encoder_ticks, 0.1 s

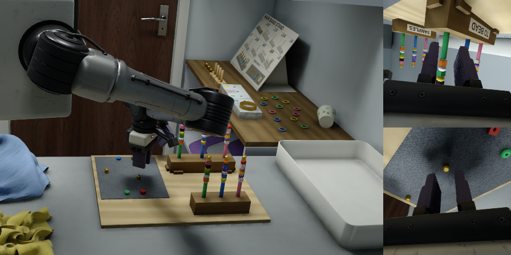R joints 71 3 -110 99 68 -73 -35, 351 82 78, 0 0 -100, -68 -73 1, 24. L joints 43 56 -79 108 69 -19 -15, 466 175 95, 40 -70 -60, 87 50 0, 26. Torso joints 409. Base. Camera -179 -1295 831, 41 82 -39, 91 -40 11
2859,2083,795,3176,2816,1212,1654,24,2535,2687,1150,3278,2832,1835,1872,26,409,0,0,2048

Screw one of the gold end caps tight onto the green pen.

2853,2075,792,3170,2804,1217,1657,24,2538,2688,1134,3267,2866,1860,1833,26,409,0,0,2048
